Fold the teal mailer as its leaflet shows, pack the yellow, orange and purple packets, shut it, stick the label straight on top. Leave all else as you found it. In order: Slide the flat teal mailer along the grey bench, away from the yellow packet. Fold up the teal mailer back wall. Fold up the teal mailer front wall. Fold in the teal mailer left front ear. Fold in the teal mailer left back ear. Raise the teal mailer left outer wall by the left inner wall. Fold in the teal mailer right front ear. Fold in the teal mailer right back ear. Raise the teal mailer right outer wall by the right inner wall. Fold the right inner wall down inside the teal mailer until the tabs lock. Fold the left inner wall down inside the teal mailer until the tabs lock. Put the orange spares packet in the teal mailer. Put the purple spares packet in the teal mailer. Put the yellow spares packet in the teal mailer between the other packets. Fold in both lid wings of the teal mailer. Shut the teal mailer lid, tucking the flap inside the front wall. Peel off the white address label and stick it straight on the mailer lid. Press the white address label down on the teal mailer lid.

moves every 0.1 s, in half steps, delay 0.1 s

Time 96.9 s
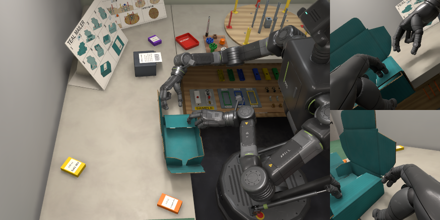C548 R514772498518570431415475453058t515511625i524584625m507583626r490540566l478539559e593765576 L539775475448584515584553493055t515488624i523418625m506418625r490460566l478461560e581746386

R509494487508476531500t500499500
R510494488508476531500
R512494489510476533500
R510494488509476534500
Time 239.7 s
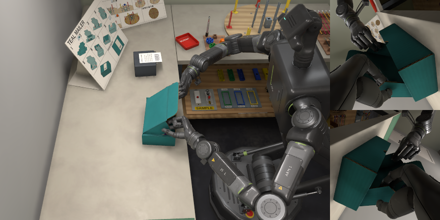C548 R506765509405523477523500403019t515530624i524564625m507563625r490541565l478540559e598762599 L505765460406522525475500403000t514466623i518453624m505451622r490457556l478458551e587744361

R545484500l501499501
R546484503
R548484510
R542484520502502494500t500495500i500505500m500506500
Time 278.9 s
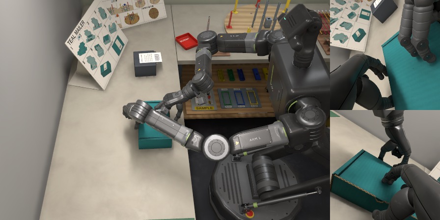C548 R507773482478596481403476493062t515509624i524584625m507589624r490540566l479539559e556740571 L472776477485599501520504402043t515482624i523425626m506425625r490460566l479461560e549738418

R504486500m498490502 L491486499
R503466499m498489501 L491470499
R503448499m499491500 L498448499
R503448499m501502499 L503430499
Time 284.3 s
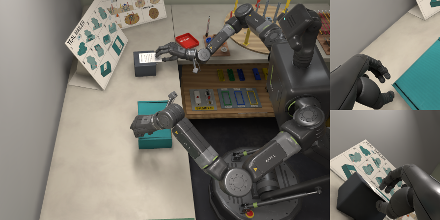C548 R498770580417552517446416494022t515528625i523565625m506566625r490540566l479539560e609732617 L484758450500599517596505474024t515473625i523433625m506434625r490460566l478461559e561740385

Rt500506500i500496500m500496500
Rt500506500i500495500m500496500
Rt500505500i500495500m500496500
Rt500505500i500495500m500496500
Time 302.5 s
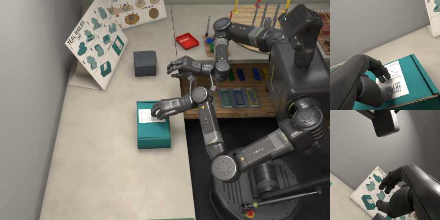C548 R512751528418555517443418494021t515529625i524565626m506565625r490540566l479539560e579741600 L499770484463591518592534521020t518467623i524432625m506432625r490460566l478461560e559757407

Rt500488500i500511500m500512500 L517442447t493540499i500489500m500488500e498472458
L526434426e507472438
L533440412t501495500i500497500e518474424
L534454406t503484501e530478417
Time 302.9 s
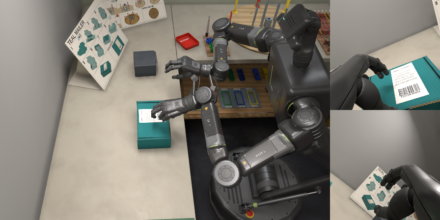C548 R512751528418555517443418494044t515517625i524576626m506577625r490540566l479539560e579741600 L503760471463591517592533521067t512503623i524421625m506421625r490460566l478461560e560752396

L532462402t503483501
L532472402
L533474400t501496500
L534480398e568472408
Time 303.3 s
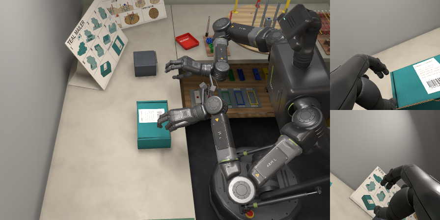C548 R512751528418555517443418494045t515517625i524576626m506577625r490540566l479539560e579741600 L509754452463591517592533520051t515487624i524421625m506420625r490460566l478461560e570749378

L534480398e577466407
L533484400e586460410
L528488423
L516492460
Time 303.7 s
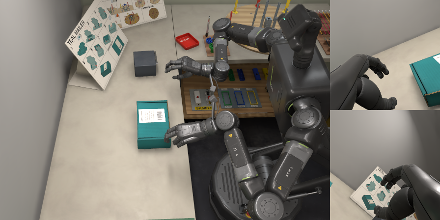C548 R512750528418555517443418494045t515517625i524576626m506577625r490540566l479539560e579741600 L515750432463591517592533521050t515486624i524421625m506420625r490460566l478461560e586741361

hold
hold
hold
hold
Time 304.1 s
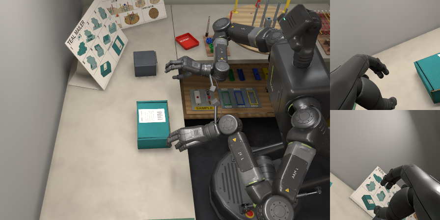C548 R511751528419555517443418494045t515517625i524576626m506577625r490540566l479539560e579741600 L516750431464592517592533520050t515486624i524421625m506420625r490460566l478461560e587741360

hold
hold
hold
hold
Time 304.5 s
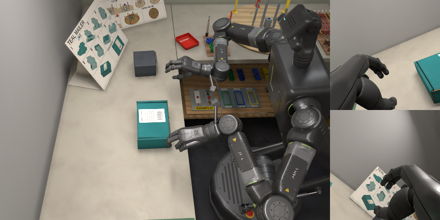C548 R512751528419555517443418494045t515517625i524576626m506577625r490540566l479539560e579741600 L516750431464592517592533520050t515486624i524421625m506420625r490460566l478461560e587741360

hold
hold
hold
hold
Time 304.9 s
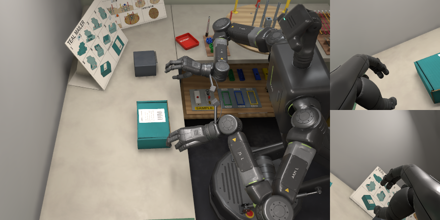C548 R512751528419555517443418494045t515517625i524576626m506577625r490540566l479539560e579741600 L516750431464592517592533520050t515486624i524421625m506420625r490460566l478461560e587741360

done
